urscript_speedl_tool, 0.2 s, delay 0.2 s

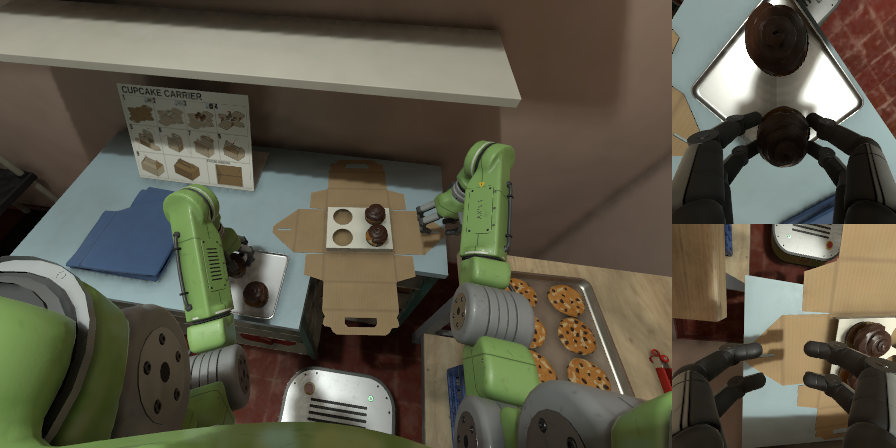R 275 658 412, -14 99 0, -99 -14 0, 40, tips 18 -28 130, 18 28 131, -18 28 130, -18 -28 130. L -273 683 312, 0 100 -1, -80 0 -61, 48, tips 19 32 146, 18 -32 146, -18 -32 146, -18 33 146. Base. Head 8 57. Camera 752, 0 84 54, 100 0 0

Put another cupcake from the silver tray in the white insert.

speedl(in_tool([0.000, 0.000, 0.000, 0.00, 0.00, 0.00]), a=5) # right
rq_move(174) # right
set_thumb([0.000, 0.000, 0.000]) # right
set_index([0.000, 0.000, 0.000]) # right
set_middle([0.000, 0.000, 0.000]) # right
set_ring([0.000, 0.000, 0.000]) # right
speedl(in_tool([-0.008, -0.195, -0.004, 0.01, 0.01, 0.41]), a=5) # left
rq_move(188) # left
set_thumb([0.000, 0.000, 0.000]) # left
set_index([0.000, 0.000, 0.000]) # left
set_middle([0.000, 0.000, 0.000]) # left
set_ring([0.000, 0.000, 0.000]) # left
set_base([0.000, 0.000, 0.00])
set_head([0.00, 0.00])
